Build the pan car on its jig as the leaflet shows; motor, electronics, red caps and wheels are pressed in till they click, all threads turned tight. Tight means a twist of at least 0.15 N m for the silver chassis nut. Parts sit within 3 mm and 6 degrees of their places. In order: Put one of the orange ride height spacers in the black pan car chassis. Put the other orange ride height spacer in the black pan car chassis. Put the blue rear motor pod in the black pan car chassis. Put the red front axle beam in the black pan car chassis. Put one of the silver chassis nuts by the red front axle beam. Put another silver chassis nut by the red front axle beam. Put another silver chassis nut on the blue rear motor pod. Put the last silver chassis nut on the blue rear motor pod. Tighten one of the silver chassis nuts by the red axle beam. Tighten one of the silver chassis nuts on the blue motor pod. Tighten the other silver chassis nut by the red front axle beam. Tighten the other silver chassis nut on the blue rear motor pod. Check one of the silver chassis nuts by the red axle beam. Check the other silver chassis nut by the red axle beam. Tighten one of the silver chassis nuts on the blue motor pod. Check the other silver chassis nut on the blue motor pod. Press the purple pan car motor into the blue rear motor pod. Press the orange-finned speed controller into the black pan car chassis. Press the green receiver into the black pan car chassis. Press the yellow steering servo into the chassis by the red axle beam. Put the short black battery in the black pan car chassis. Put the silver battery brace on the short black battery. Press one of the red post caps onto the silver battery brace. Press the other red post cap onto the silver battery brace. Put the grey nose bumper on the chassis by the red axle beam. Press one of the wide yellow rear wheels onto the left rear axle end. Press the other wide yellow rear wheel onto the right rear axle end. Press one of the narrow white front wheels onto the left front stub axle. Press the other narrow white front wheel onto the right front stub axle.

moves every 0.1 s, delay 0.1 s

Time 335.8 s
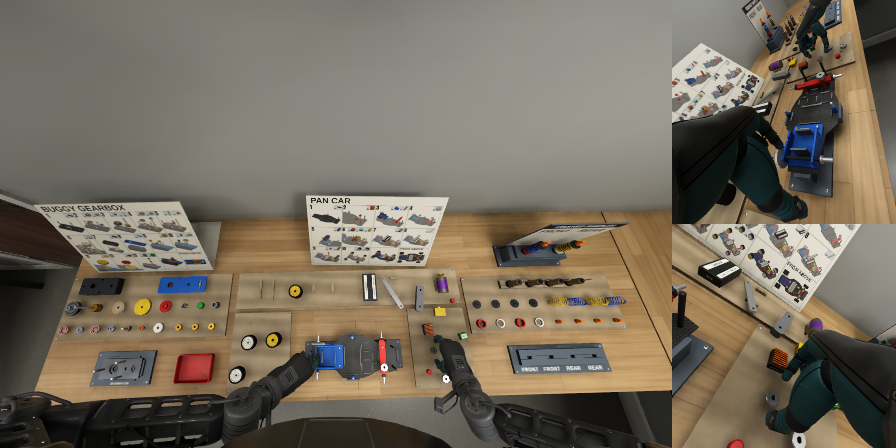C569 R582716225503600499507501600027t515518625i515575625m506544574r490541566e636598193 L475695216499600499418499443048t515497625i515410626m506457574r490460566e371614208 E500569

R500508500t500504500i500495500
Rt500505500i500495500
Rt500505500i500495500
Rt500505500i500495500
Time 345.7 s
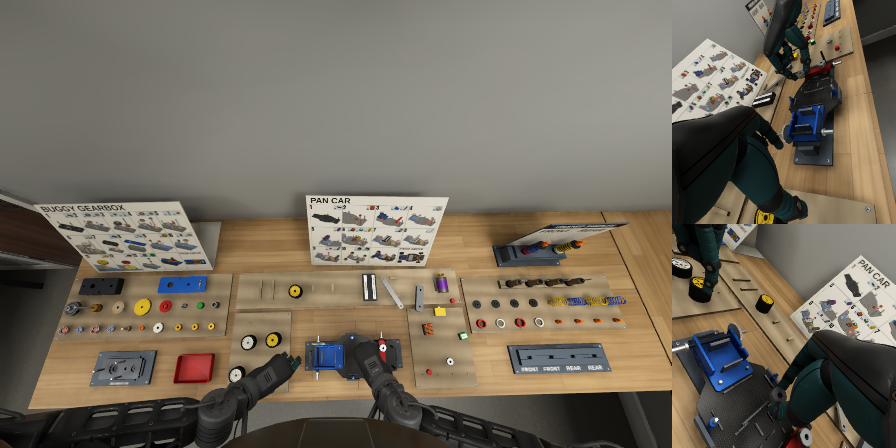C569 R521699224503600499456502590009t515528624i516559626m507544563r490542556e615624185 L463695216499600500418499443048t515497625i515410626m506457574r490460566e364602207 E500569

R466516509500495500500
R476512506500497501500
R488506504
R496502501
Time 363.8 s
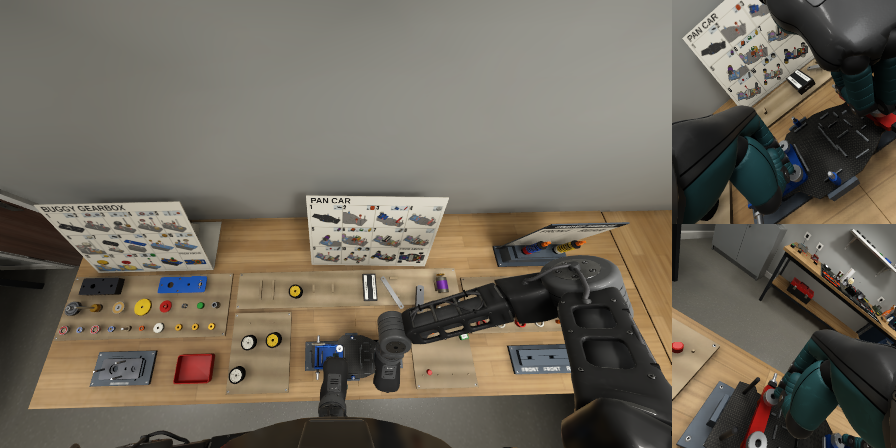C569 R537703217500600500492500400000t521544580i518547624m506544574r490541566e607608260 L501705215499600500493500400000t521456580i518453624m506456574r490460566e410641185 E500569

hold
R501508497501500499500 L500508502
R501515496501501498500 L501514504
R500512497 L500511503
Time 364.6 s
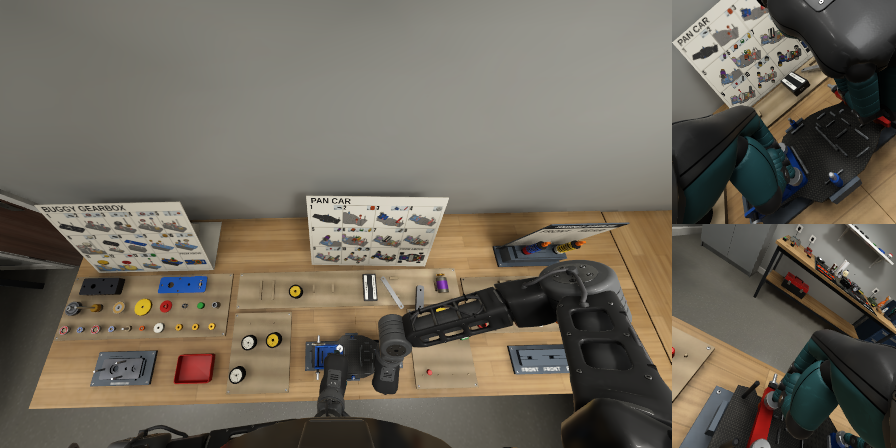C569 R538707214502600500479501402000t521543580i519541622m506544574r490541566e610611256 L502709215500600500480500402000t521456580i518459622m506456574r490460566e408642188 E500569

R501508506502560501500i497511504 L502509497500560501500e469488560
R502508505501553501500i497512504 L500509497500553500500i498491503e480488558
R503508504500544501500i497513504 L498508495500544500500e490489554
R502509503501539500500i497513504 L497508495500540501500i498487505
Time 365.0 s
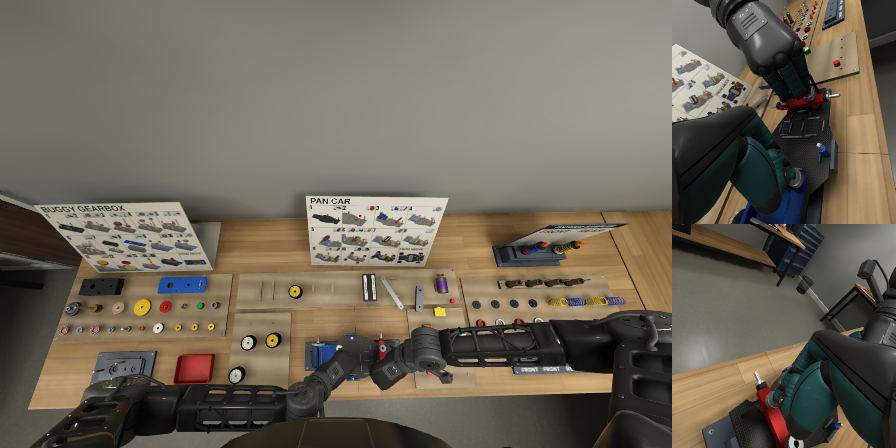C569 R538707215502600501415502448000t521543581i518542622m506544574r490541566e628608234 L504710216500600500415500447000t521456580i519461621m506456574r490460566e395638212 E500569

R503509502501537500500i497514504 L497508496500537501500i497486505
R503509502501536500500i497515504e507502457 L497508497500535501500i497485505
R503509501500535500500i497516505e504502463 L496509497500535501500i497484505e516486553
R503509501500534500500i497517505e501504464 L496509498500535501500i497483506e518487545
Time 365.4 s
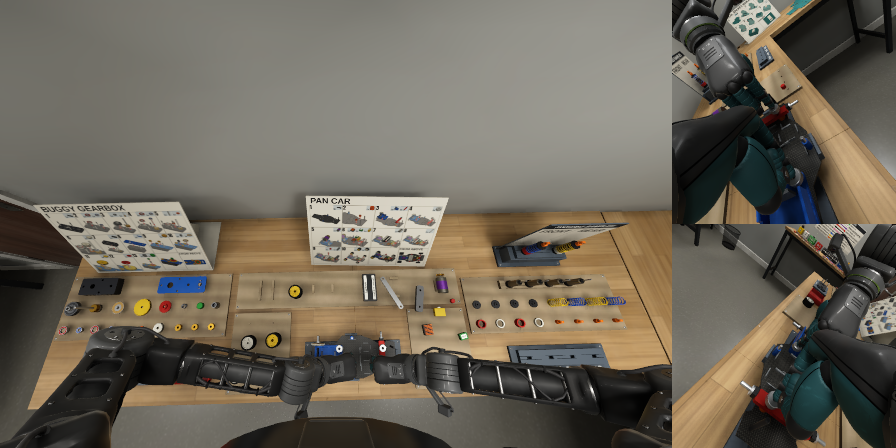C569 R538705216503600500400503498000t521543581i518542622m506544574r490541566e633606216 L504708216501600500400501498000t521456580i519459621m506456574r490460566e396631236 E500569

R503509500501534500500e498506462 L496508498500534501500i497483506e524485546
R503509500501535500500i497516505 L496508499501534501500i497482506
R502509499500535500500i496517505 L497509499501534501500i497483505
R502509499500535499500i496518505 L496509499501535501500
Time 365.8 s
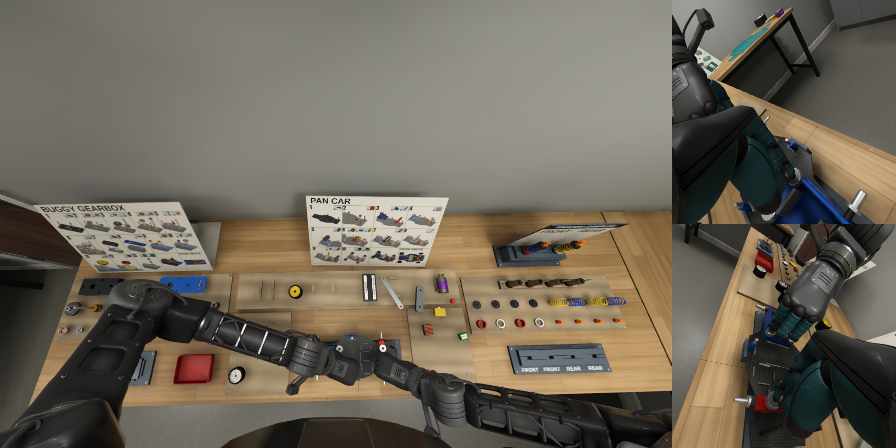C569 R538705216502600500410502544000t521544580i518542622m506544574r490541566e633606201 L504707215501600499411501546000t521456580i518458622m506456574r490460566e406623257 E500569

R502508499500537499500i496519505 L495509501501537501500i497484505e560467545
R502508498500539500500i496520506 L494509501501538501500i497483505e555475529
R501509499501541500500i496521505e478518467 L495509502501540501500i497484505e538494509
R500509499500545500500i496522505e471521465 L495509502501545500500i498488504e522516491
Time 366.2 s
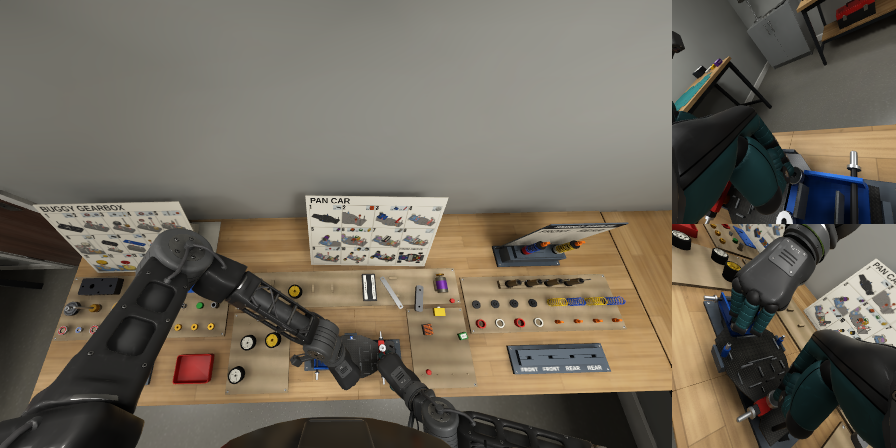C569 R538705216502600499444502583000t521544580i518544623m506544574r490541566e628610187 L503707215500600499446501584000t521456580i518455622m506456574r490460566e429610276 E500569

R501509499500548500500i496520505e464523462 L495509501500549500500i498490504e515530480
R501509498500554500500i496522506e455525457 L495510501500554500500i498492504e519536473
R501508498500556499500i496522506e447524458 L494509502501556500500i498493503e522537469
R500501497500539499500i496520505 L496502504501539500500i499494502e513526476
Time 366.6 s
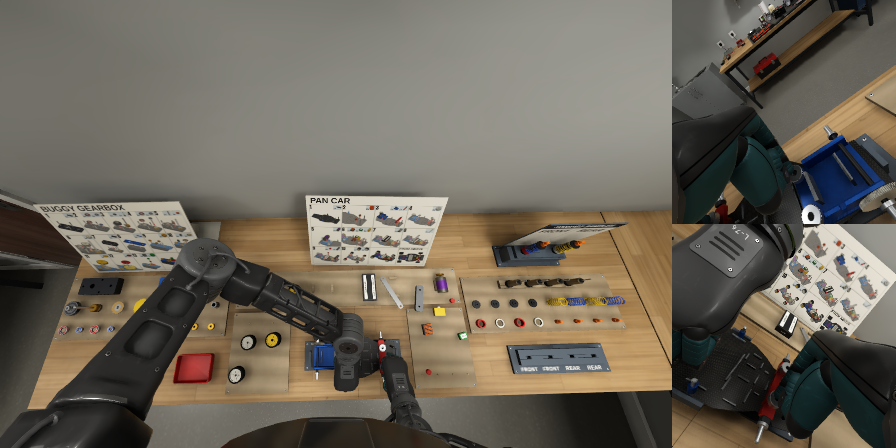C569 R538705216501600500509500600000t521544580i518546623m506544574r490541566e615618171 L503707214500600499512501599000t521456580i518454623m506456574r490460566e437618270 E500569

R499494498500516499500 L498494506501516500500i499495502e502511489
R501494501i497517502 L499493506i499497501
R500496500i500498500 Li500503499
Ri502489498 L500499499
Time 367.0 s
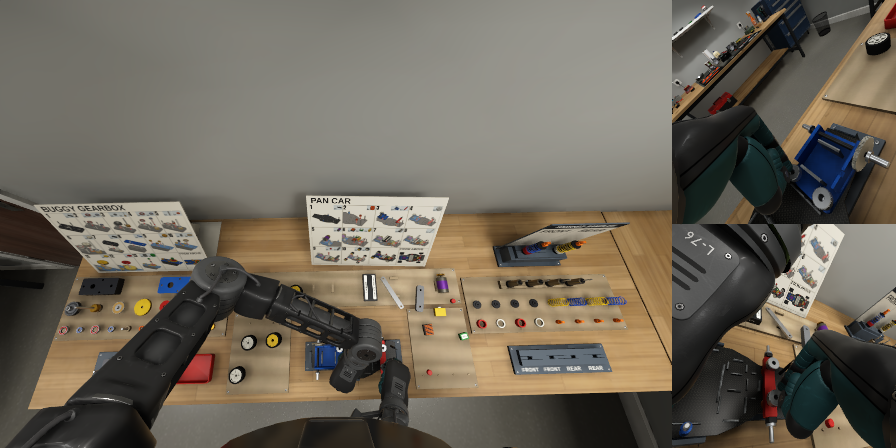C569 R537703214501600500542500591000t521544580i515561628m506544574r490541566e606621164 L502705216500600499545501589000t521456580i517449625m506456574r490460566e440625265 E500569

Ri502487497 Li501504499
hold
Li500501500
R500501501500489500500 L500501500500489500500i500499500
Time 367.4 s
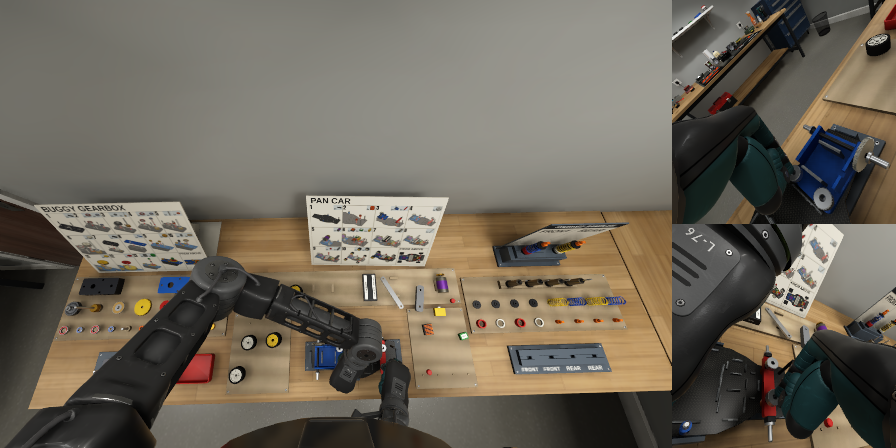C569 R538705213501600500542500591000t521544580i517549625m506544574r490541566e607623163 L503707215500600499544501590000t521456580i517453624m506456574r490460566e440626263 E500569

R501501502500467499500 L501502499500466501500
R503501502500448499500 L501502499500448501500
R502500501499440500500 L500501500500440500500
R500500501499439501500 L499501501501439500500i499498501
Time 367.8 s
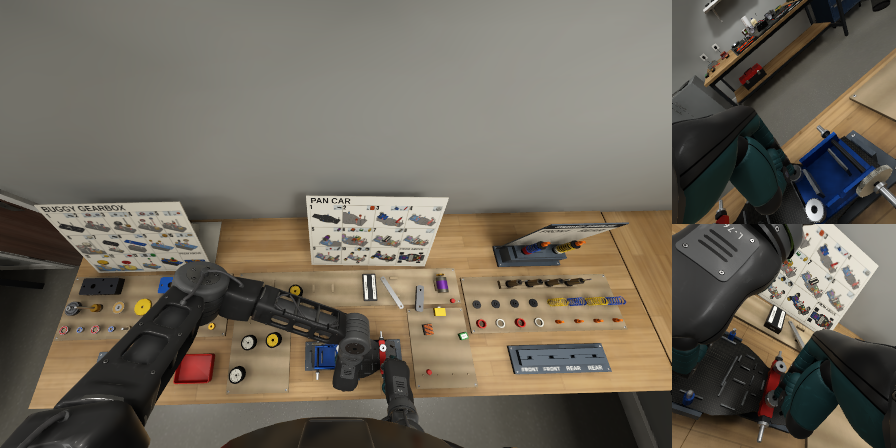C569 R539705214503600500502500600000t521544580i517548625m506544574r490541566e618618171 L503707214499600500504500600000t521456580i518455624m506456574r490460566e429628260 E500569

R499500501499439501500 L499501501500439500500
R500500501500443501500 L500500500500443499500
R500500501500453501500 L499500500500453499500
R499500500500461501500 L499500500501461499500
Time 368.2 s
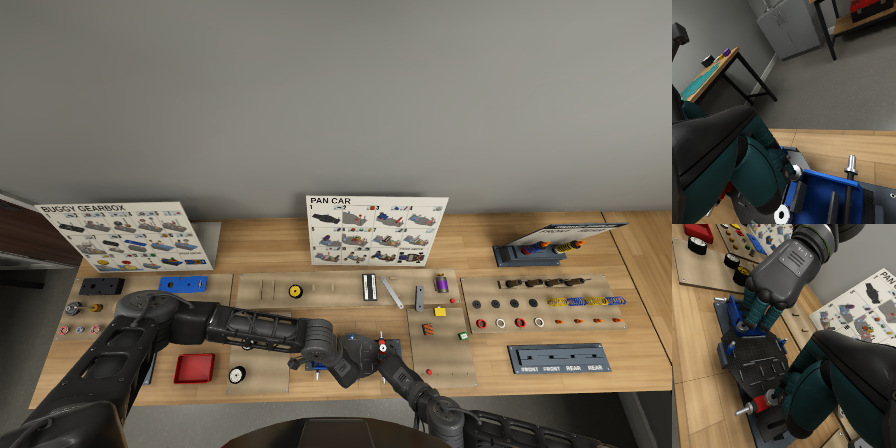C569 R540705214503600499432503573000t521544580i517548625m506544574r490541566e633608191 L503708214498600499433499575000t521456580i517454624m506456574r490460566e404631245 E500569

R499500501499464501500 L500500500501464499500
R499500501499466500500 L500500499501466500500
R499500501500468500500 L499500500501468500500
R499500499500469500500 L499500500501470500500
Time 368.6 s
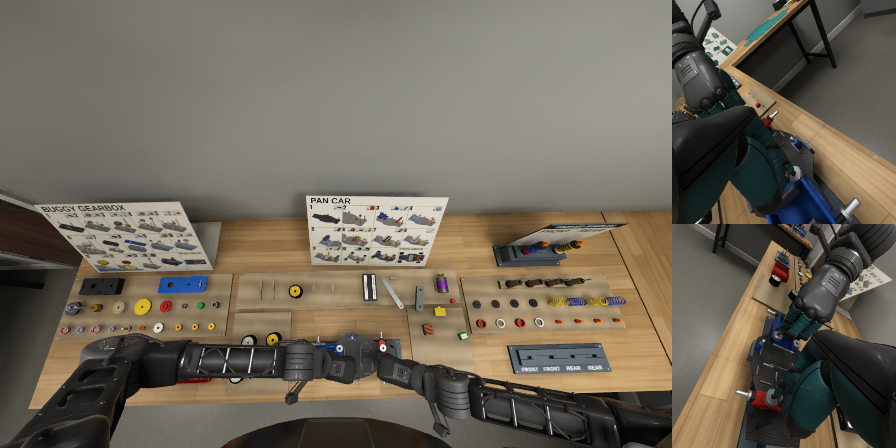C569 R540705215503600500402503520000t521544580i517548625m506544574r490541566e635605207 L503707214499600499402499521000t521456580i517453624m506456574r490460566e394635225 E500569

R499500500499469500500 L499501500501470500500
R499500500499467500500 L500500500501467500500
R500501500499465500500e485499553 L500500499500464500500
R499500499499463500500 L500500498500463500500
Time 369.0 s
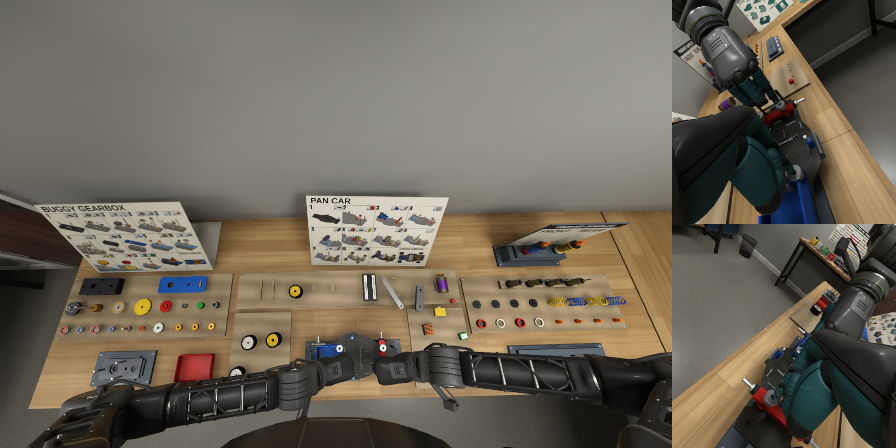C569 R539705216503600501403503476000t521544580i517548625m506544574r490541566e633605224 L502707214499600499403499476000t521456580i517453624m506456574r490460566e392636203 E500569

R499500501500456500500e472503556 L500501500501456500500e524497432
R498500500500446500500e464510551 L500501499501447501500
R498500499499440500500 L500500498501441501500e552492428
R498500498499440500500 L500500498501440501500
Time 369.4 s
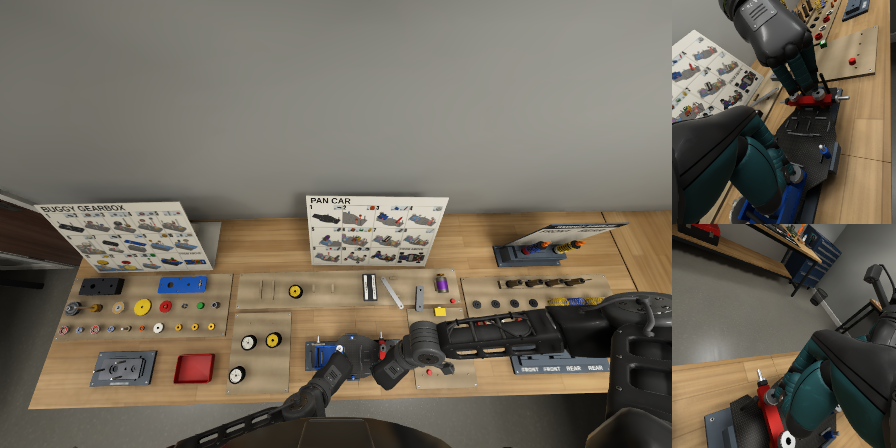C569 R538703217502600502436502423000t521544580i517548625m506544574r490541566e622604247 L502705215499600499436499423000t521456580i517453624m506456574r490460566e401633176 E500569

R498507499500457500500 L500506501501456501500
R499516496500480500500 L501515503501479500500
R499515496 L501516504
R500511501i500503501 L501512500500501501500i500497501
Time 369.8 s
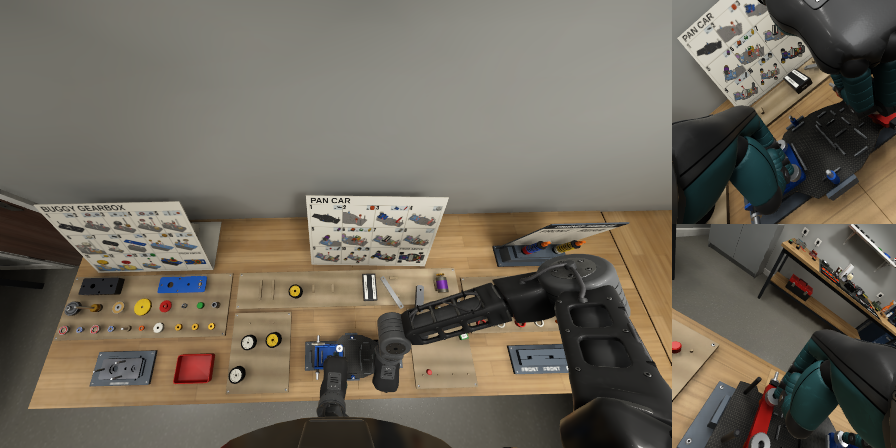C569 R537705216501600500491500400000t521544580i518544623m506544574r490541566e605609261 L502707216500600500492500400000t521456580i518457623m506456574r490460566e419631160 E500569

R500511503501518499500i499504501 L502511498499518501500i499492503e483507516
R499511504501542499500i499507503 L503511497499542501500i498490504e460510535
R499510505501558500500i498509503 L503511498499557501500i498489504e449512554
R500510505501562500500i498511504 L503511495499562501500e451511570
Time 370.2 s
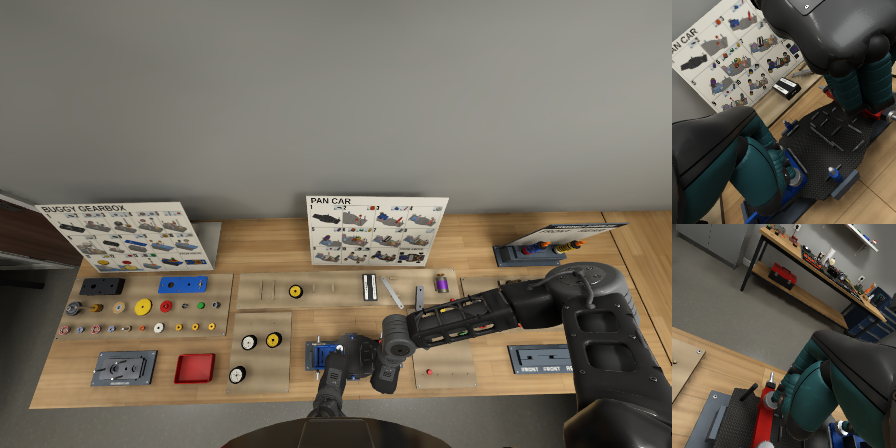C569 R537708214502600500466501406000t521542581i518541622m506544574r490541566e612611254 L503710216500600500467500406000t521457581i519461621m506456574r490460566e412634165 E500569

R502510505501555500500 L501510494500555501500i498489504e462508573
R503510504501545500500i498512504 L499510494500545501500i497486505
R504510503501539500500i498513504 L498510495500539501500
R504510502501537500500i497514505 L497510495500537501500i497483506
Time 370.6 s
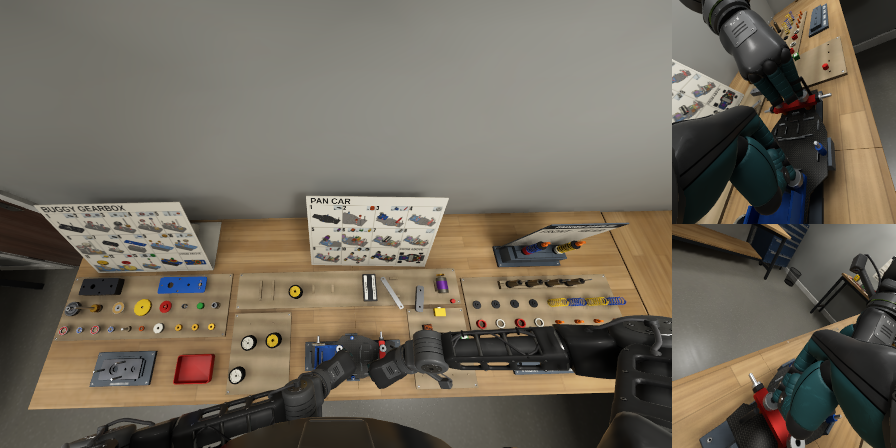C569 R536706216502600500410502456000t521543581i518541622m506544574r490541566e628606233 L504708217500600500411500455000t521456580i519462620m506456574r490460566e395636194 E500569

R504510501500535500500i497516505e510502453 L497510495500536501500i497482507
R505510500500535500500e506502459 L496510496500535501500i497481507
R506510500500535499500i497515505e503502463 L496510497500535501500i496480507
R506510499500535499500i497517505e500504464 L496510497500535501500i496479507
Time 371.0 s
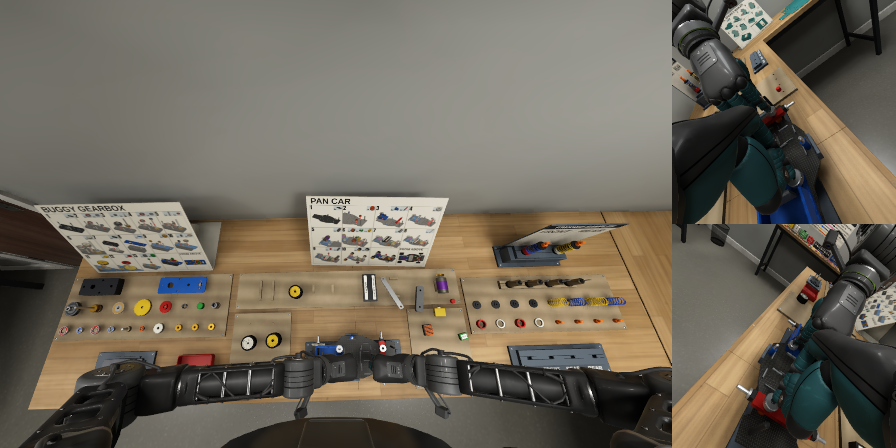C569 R537708216502600500400502504000t521544580i519540621m506544574r490541566e633608214 L505710214500600500400500504000t521456580i519461621m506456574r490460566e395637218 E500569

R504510499501535499500i497518506e497507462 L496510498501536501500i496478507
R504510499501536500500 L496511498501536501500i496478507
R504509498500539500500i496519506 L496511498501539501500
R504510498500548499500i496520506e483516457 L495511498501549501500i496478506e545486551
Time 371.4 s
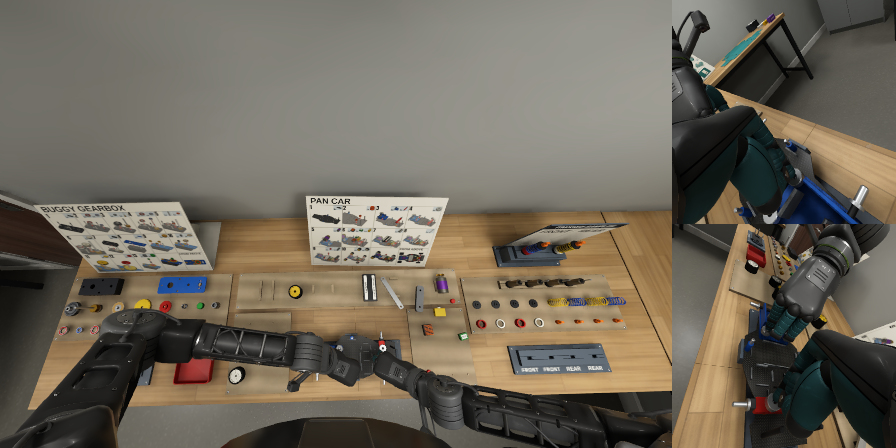C569 R537706217502600500414502551000t521544580i519541621m506544574r490541566e632608200 L504708215500600499414500551000t521456580i518459622m506456574r490460566e401630244 E500569

R503510498500557499500i496521506e474522453 L494511499501558501500e556488546
R503509497501562500500i496522507e466526451 L494512499500561501500i496478506e561492534
R503509497501562500500i495524508 L494512499500562500500i496477505e558502515
R502509497500562499500i496522507 L494512500500563500500i496477505e553510498
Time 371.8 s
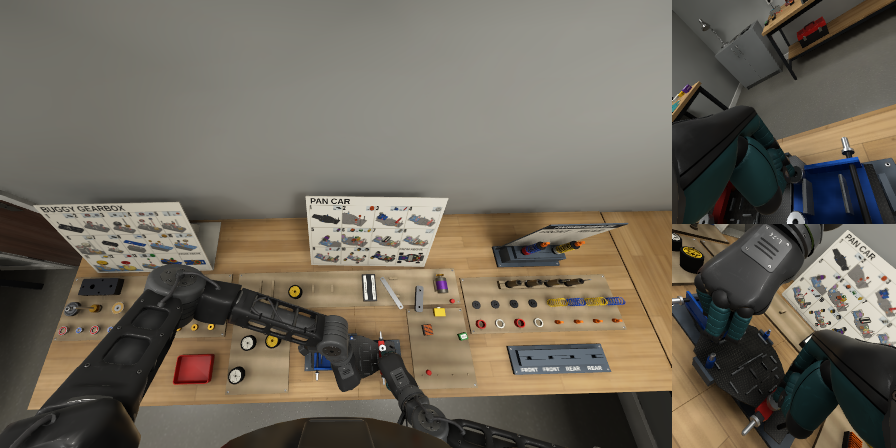C569 R539708215502600499471502596000t521544580i519541621m506544574r490541566e624617181 L504710213499600500473500596000t521456580i518457623m506456574r490460566e423627261 E500569

R501506496500555499500i496522507 L494509502500555500500e546508495
R500498495501533499500 L496501503500533500500i496477504
R499492496501513499500 L497494503
R501493500i498510502 L498494501
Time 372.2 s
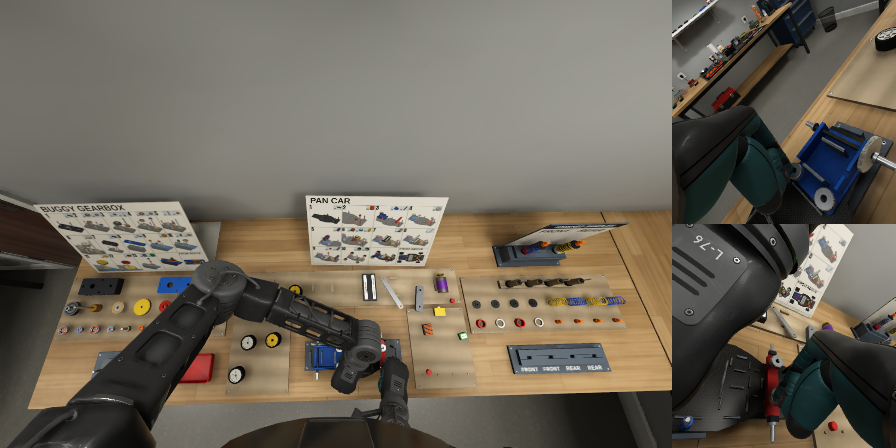C569 R537705215501600498538501592000t521544580i517547624m506544574r490541566e606622167 L503707215500600500541500591000t521456580i517452625m506456574r490460566e440626263 E500569

Ri501494499 Li500501500
Ri502487497 Li502512497
Ri502489497 Li502513497
R501501501500492500500 L500500500500493500500i502509498
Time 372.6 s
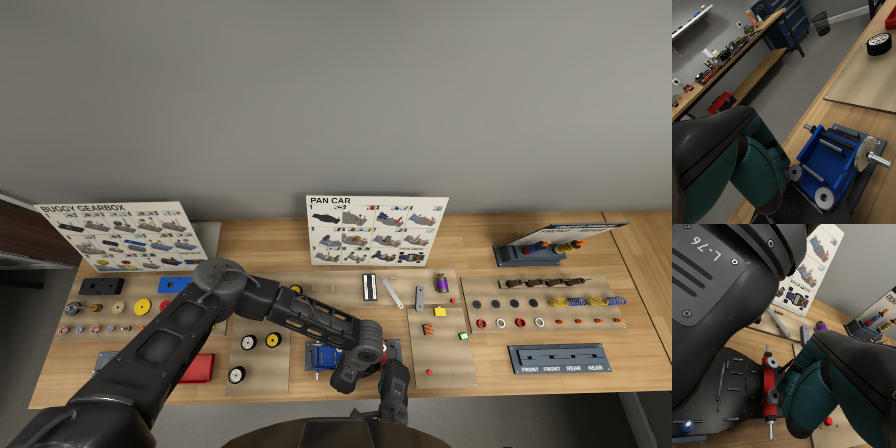C569 R537703214502600499543500590000t521544580i516558627m506544574r490541566e606622165 L502705215499600500545500589000t521456580i515440628m506456574r490460566e440625264 E500569

R503501502500470500500i500497499 L500501500499471500500i501504499
R504502503501450501500i500499500 L499501501499451500500
R502501503501441501500 L499501502500441500500
R500501501500439501500 L499500501500439500500
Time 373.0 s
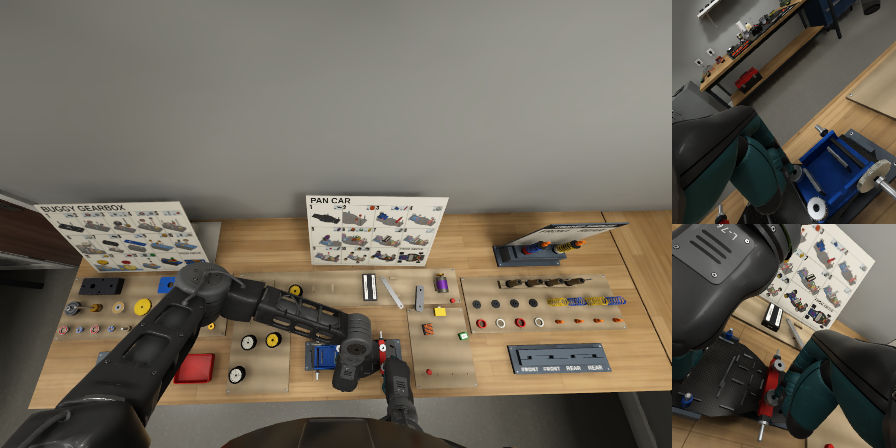C569 R538703215502600499506500600000t521544580i517548624m506544574r490541566e617617173 L502706215499600499509501600000t521456580i518453624m506456574r490460566e428627261 E500569

R500500500500438500500 L499500500500439500500
R500500501500441500500 L499500500500442500500
R500500501500451501500 L500500500500451499500
R499500501499461501500 L499500500500460499500
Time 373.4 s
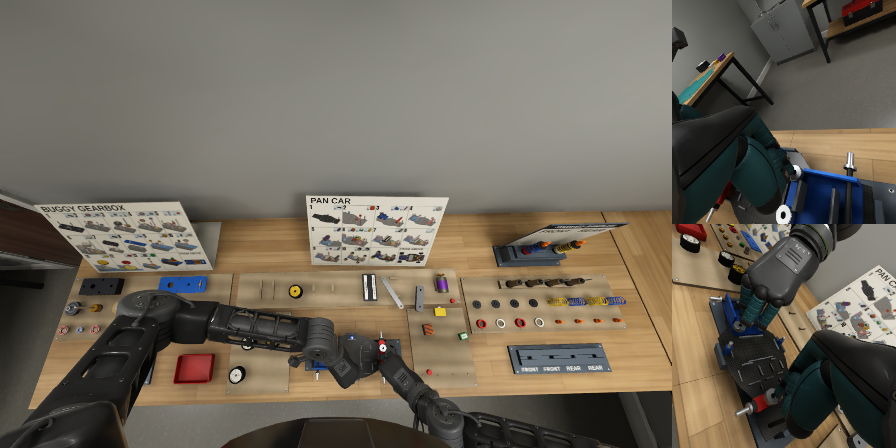C569 R539703215503600500428502569000t521544580i517548624m506544574r490541566e632606192 L502705216498600499430499571000t521456580i518454624m506456574r490460566e404630247 E500569

R499500501499465501500 L499501500500464500500
R499500501500466501500 L499501499501466500500
R500500500500468501500 L500500499501468500500
R500500500500469500500e498499535 L500500499501470500500
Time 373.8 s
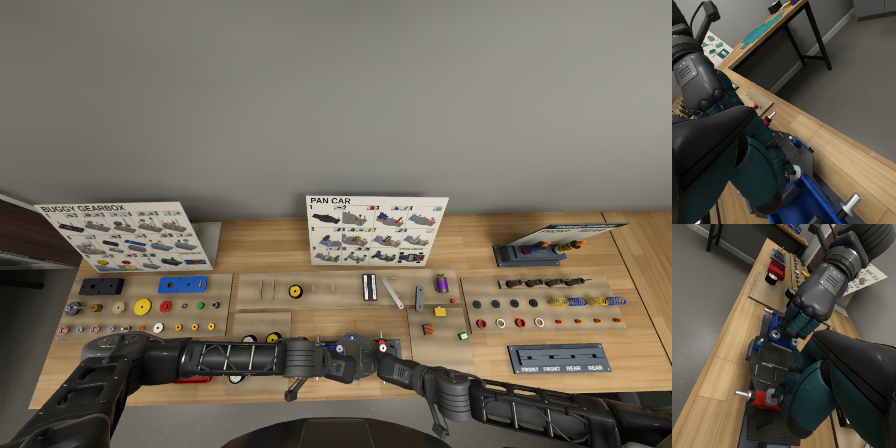C569 R539703216502600500403502523000t521544580i517548624m506544574r490541566e635603207 L502706216499600499403499524000t521456580i518454624m506456574r490460566e393633227 E500569

R499500501500469500500e495501533 L500501500501470500500
R498500499499467500500 L500500500501467500500
R498500499499464500500 L499500499500464500500
R499500500500461500500e483505545 L499500499500461500500
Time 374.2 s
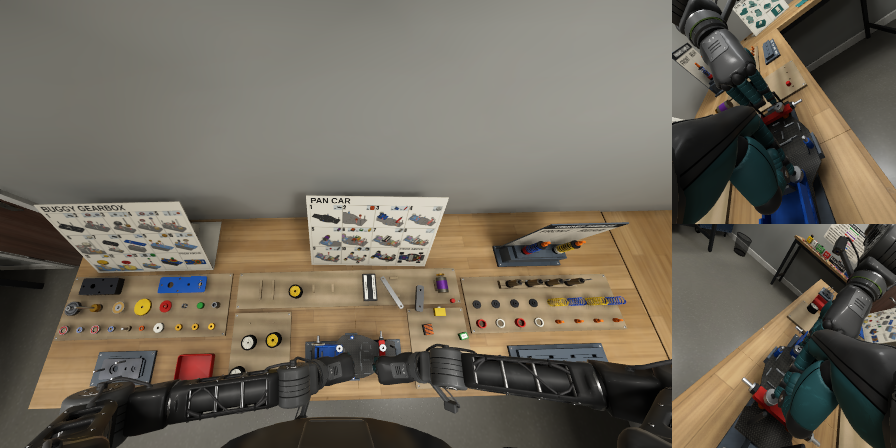C569 R539703217502600501402502479000t521544580i517548624m506544574r490541566e633603222 L502705215499600499402499479000t521456580i518454624m506456574r490460566e391634206 E500569

R498500500500456500500 L500500499501456500500
R498500499500448500500 L501501499501449501500e537494424
R498500500500443500500 L500501498500443501500e550491429
R499500499500440500500 L500500499501440501500
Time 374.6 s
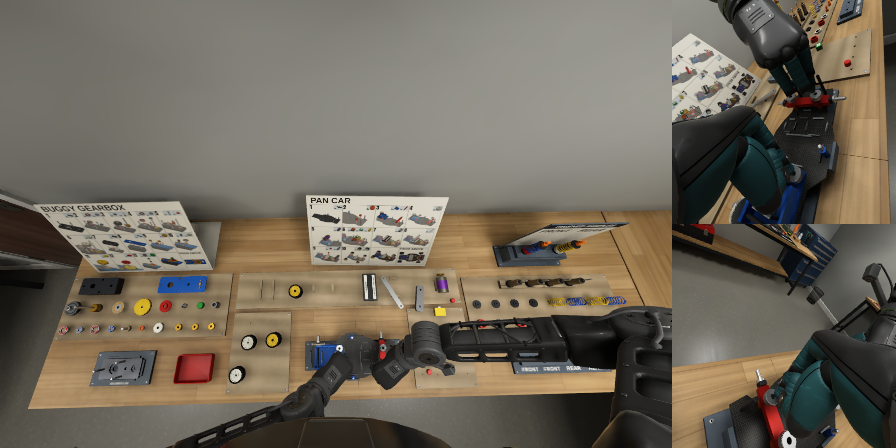C569 R538703217501600501433502425000t521544580i517548624m506544574r490541566e624605242 L502705215500600498433499425000t521456580i518454624m506456574r490460566e400633176 E500569

R499505498500452499500 L500504500501452501500
R499515496500475499500 L501514503501475501500
R499517497 L501516505
R500512499i500501500 L501511501i499498501
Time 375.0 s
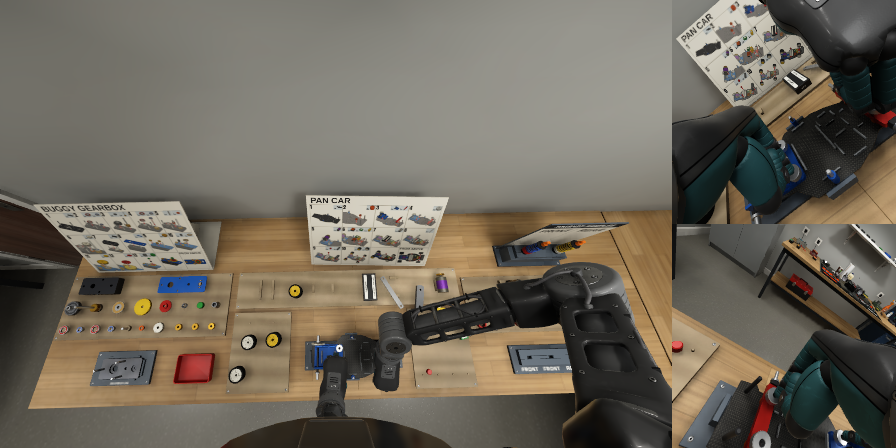C569 R537705216501600501491501400000t521544580i518545624m506544574r490541566e607611258 L502707216500600500492500400000t521456580i518456623m506456574r490460566e419630159 E500569

R500511503501514500500 L501511499499513501500i499493502e487507513
R500510505501537500500i499507503 L502511498499537501500i498492503e463511531
R500510507501555500500i498508504 L503510496499555501500i498490504e448512551
R501509506500562500500i498510504 L503510495499562500500i498487505e447512568
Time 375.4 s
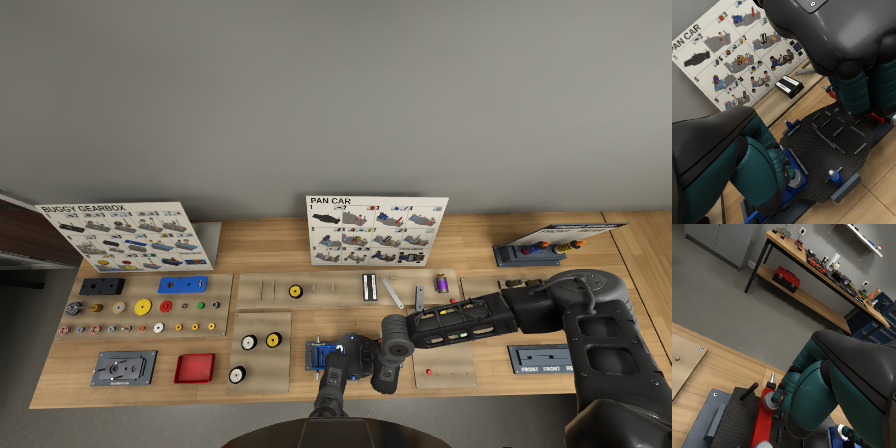C569 R537708214501600500470501405000t521544580i519540621m506544574r490541566e613612252 L503710216500600500471500404000t521456580i519461621m506456574r490460566e414634163 E500569

R502509505500557500500i498512505 L501510495499557500500i498488505e458509575
R503509504500548500500i497515505 L499510495500548501500i497484506e471506572
R503509502500542500500i497516505 L498510495500542501500i497483506
R504509502500539500500i497517506 L498510496500539501500i497484505
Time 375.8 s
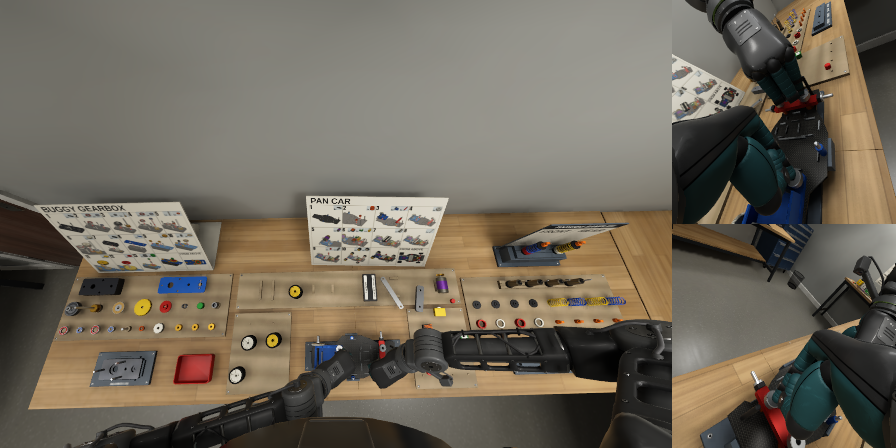C569 R537708215502600500415502447000t521543581i519539621m506544574r490541566e629609231 L504710215500600499415500447000t521457580i519461621m506456574r490460566e397637191 E500569

R505509501500537500500i497519506e509501455 L498510496500537501500i497483506
R505509501499535499500e505502460 L497510497500536501500i496479507
R504510500499535499500i497520506e502503463 L496509497500535501500i496478507
R503510500500535500500i497517505e499505465 L495510498501535501500i496477507
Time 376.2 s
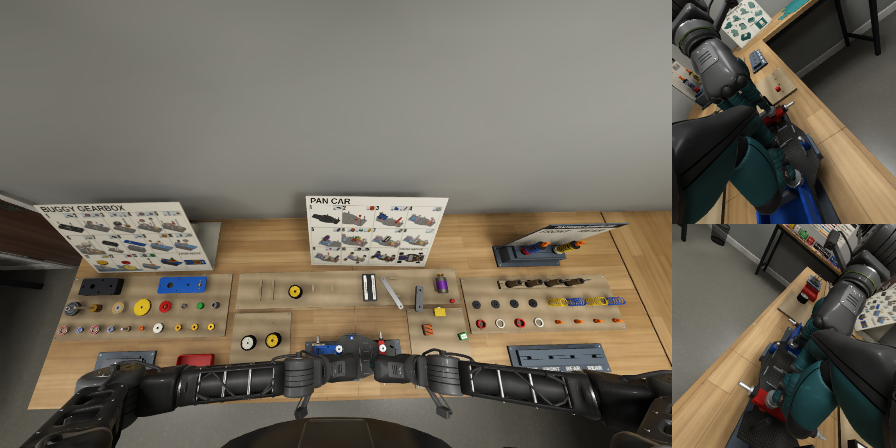C569 R538708216502600500400502503000t521543580i518541622m506544574r490541566e634608212 L505710214500600499400500504000t521456580i519461621m506456574r490460566e395637218 E500569

R503510499500535500500i497518505e497506464 L495510498501536500500
R502510499500536500500i497520505e493509462 L496511498500536500500i496480505
R502510499500539500500i496520505e489511459 L496511498500539501500i496479505
R502510499500548500500i496522506e482516454 L495511498501548501500i496478505e544488551
